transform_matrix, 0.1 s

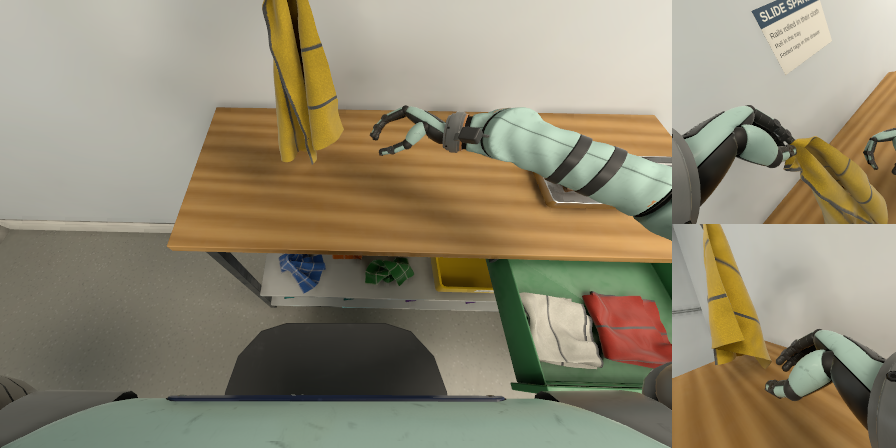R 495 -84 991, -18 81 -56, 92 34 21, 25, tips 13 21 105, 18 58 105, 4 58 105. L 519 79 1243, 12 -38 -92, -90 35 -26, 0, tips 14 -37 103, 19 -46 105, 4 -45 104. Base. Head 0 55. Camera 126 -1 1355, 47 0 -88, 0 -100 0
right matrix: -0.358 0.917 -0.178 0.495 0.474 0.343 0.811 -0.084 0.805 0.206 -0.557 0.991; gripper: 0.025; thumb: 0.013 0.021 0.105; index: 0.018 0.058 0.105; middle: 0.004 0.058 0.105
left matrix: -0.414 -0.903 0.115 0.519 -0.858 0.346 -0.379 0.079 0.302 -0.256 -0.918 1.243; gripper: 0.000; thumb: 0.014 -0.037 0.103; index: 0.019 -0.046 0.105; middle: 0.004 -0.045 0.104
base: 0.000 0.000 0.000
head: 0.001 0.959

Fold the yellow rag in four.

right matrix: -0.359 0.917 -0.176 0.495 0.475 0.342 0.811 -0.084 0.803 0.208 -0.558 0.991; gripper: 0.024
left matrix: -0.422 -0.900 0.111 0.519 -0.855 0.354 -0.379 0.079 0.302 -0.255 -0.919 1.243; thumb: 0.015 -0.052 0.096; index: 0.017 -0.034 0.099; middle: 0.004 -0.040 0.102
head: -0.001 0.959
